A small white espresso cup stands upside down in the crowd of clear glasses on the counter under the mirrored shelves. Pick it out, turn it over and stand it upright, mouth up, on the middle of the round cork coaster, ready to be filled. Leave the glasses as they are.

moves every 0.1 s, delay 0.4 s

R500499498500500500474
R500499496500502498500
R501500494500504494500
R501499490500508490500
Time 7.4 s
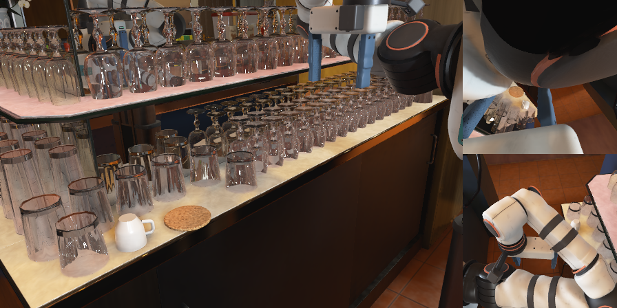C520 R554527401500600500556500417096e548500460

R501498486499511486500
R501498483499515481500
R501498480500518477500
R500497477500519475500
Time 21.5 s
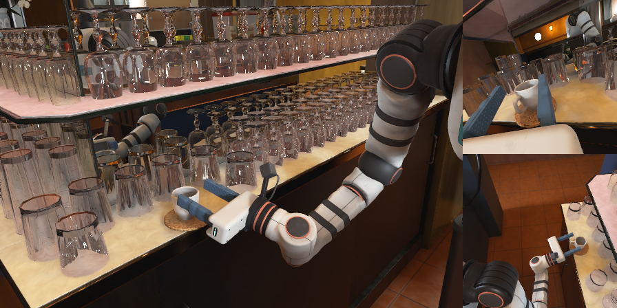C520 R485577421419475553555501583071e579576431

R505496496
hold
hold
hold
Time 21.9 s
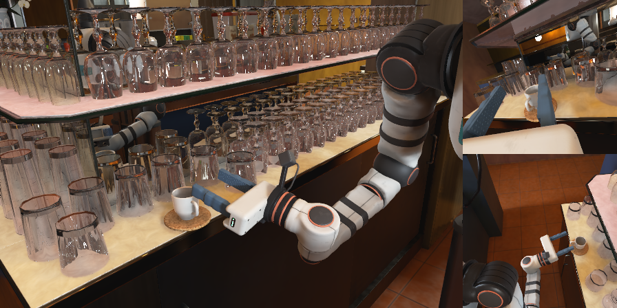C520 R492570417420474554555501583071e586576429

hold
hold
hold
hold
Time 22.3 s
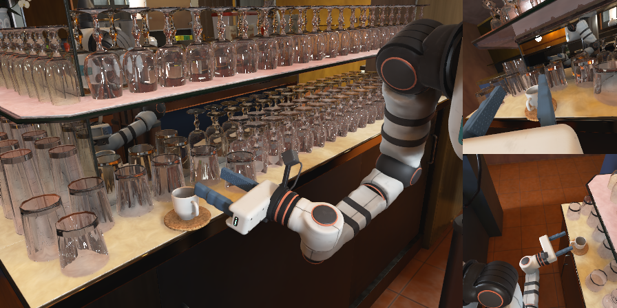C520 R493570416420474554555501583071e587576429

hold
hold
hold
hold
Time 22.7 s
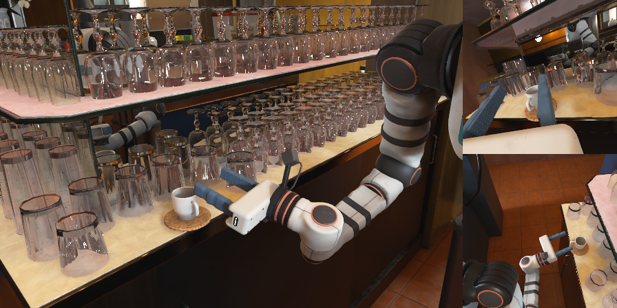C520 R493570416420474554555501583071e587576429

hold
hold
hold
hold
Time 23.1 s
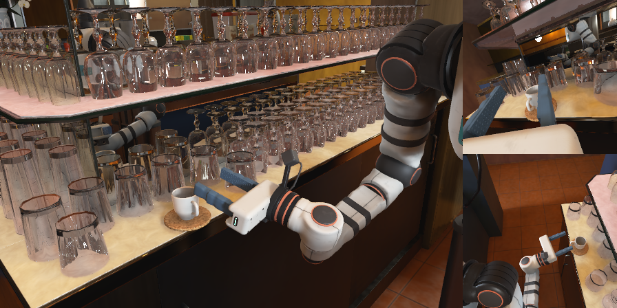C520 R493570416420474554555501583071e587576429

done
